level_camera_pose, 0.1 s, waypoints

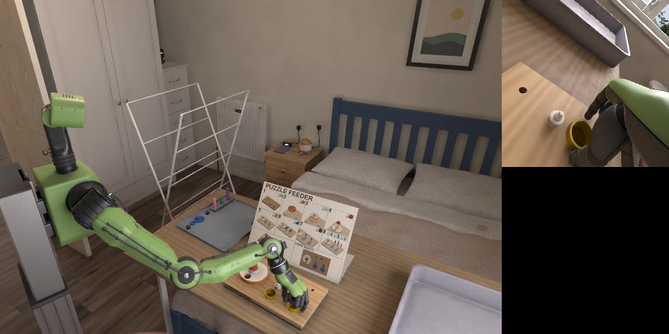R 132 952 870, -4 100 -2, 77 2 -63, 35, tips 15 13 124, 15 81 125, 7 43 73, -10 40 65. Base. Camera 995, -1 44 90, 100 2 0
R533738467496600498577502437035t500500500i500500500m500500500r500500500 B500500500

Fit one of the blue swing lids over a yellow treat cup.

R533736467496600498577502436035t500501500i500499500m499500501
